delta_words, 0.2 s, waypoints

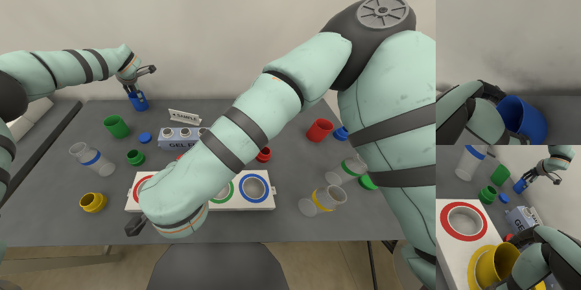R -100 376 141, 0 100 0, -35 0 94, 67, tips 12 -1 104, 18 79 105, 4 80 105. L -344 382 527, 0 100 0, 77 0 -64, 53, tips 13 -6 104, 18 -72 105, 3 -72 105. Base. Head 0 43. Camera 439, 0 81 58, 100 0 0

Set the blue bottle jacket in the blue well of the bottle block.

R right 0 open 1t500500500i500500500m500500500 L right 0 tipaway 0 close 15t502479498i499515499m500507499 B500500500
